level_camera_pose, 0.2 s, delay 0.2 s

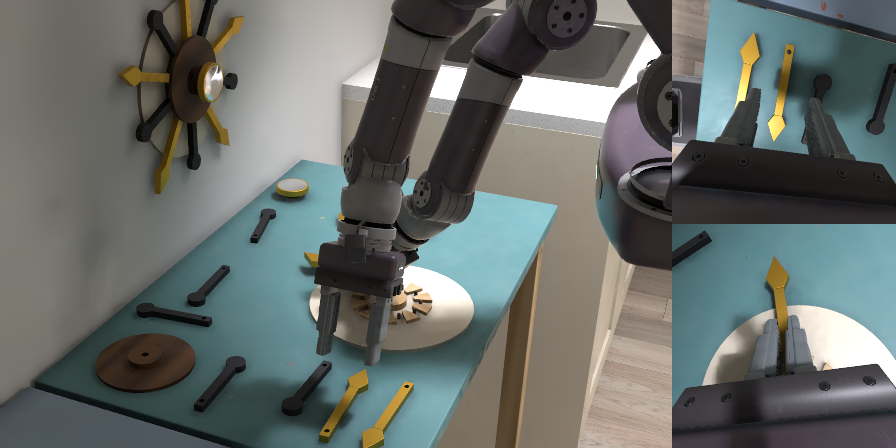R 32 695 1248, -51 73 46, 68 1 73, 11. L 23 650 968, -13 93 -35, -93 0 36, 50. Base. Camera 1550, 1 45 89, 100 -1 0
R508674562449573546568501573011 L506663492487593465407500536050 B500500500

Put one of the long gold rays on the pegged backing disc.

R508676562449573546568501573000
